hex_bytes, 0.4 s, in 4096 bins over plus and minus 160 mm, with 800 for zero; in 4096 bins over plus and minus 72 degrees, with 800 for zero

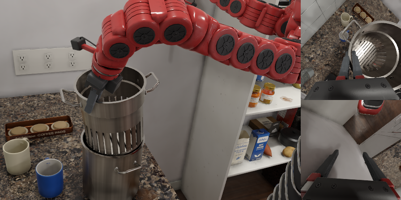R 161 478 1526, 0 100 0, -38 0 -92, 80. L -109 418 674, -28 91 32, 40 -19 90, 7. Camera 778, 5 50 87, 100 -10 0

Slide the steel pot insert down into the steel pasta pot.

7F680A8048008008000007E680380785E810833FFF
